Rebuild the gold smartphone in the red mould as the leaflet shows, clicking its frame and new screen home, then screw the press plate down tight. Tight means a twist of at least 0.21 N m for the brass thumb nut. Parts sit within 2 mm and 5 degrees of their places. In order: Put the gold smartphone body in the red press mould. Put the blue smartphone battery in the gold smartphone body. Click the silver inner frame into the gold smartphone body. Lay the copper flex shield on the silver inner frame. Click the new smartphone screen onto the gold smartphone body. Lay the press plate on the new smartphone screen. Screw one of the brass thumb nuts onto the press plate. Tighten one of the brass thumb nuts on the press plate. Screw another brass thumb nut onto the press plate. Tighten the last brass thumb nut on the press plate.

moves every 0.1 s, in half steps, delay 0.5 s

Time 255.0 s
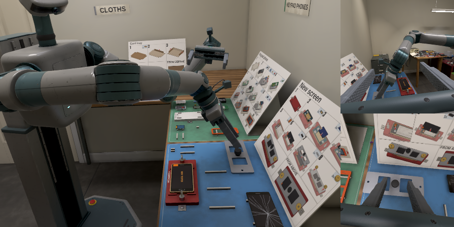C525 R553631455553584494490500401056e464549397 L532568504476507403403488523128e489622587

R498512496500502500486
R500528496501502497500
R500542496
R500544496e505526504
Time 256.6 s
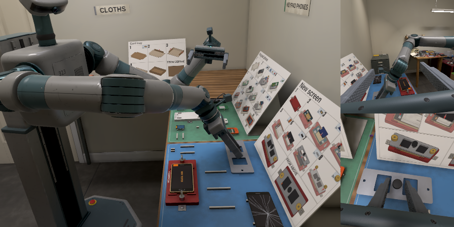C525 R554642455555583495491500400042e465555398 L531568504476507403403488523128e489622587

R497474499
R496446497
R486410491
R469392485e476434472
R435408469e461438448
R406440453500498500500e448452428
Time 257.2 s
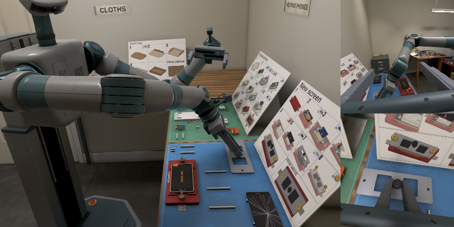C525 R554642455555584495491500400025e465555398 L531568504476507403403488523128e489622587

R382472441e434468411
R372490435e431484410
R369496434e423488408
R369498434e420494411
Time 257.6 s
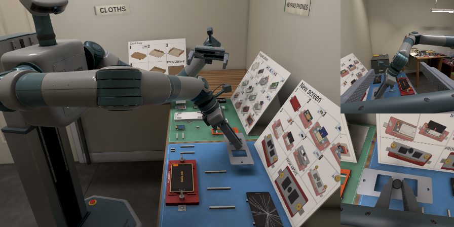C525 R553631454555583495491500400025e463548396 L531568504476507403403488523128e489622587

R367500435501498502500e415498414
R367500435e410500417
R369504434e407506421
R374510439e408514427
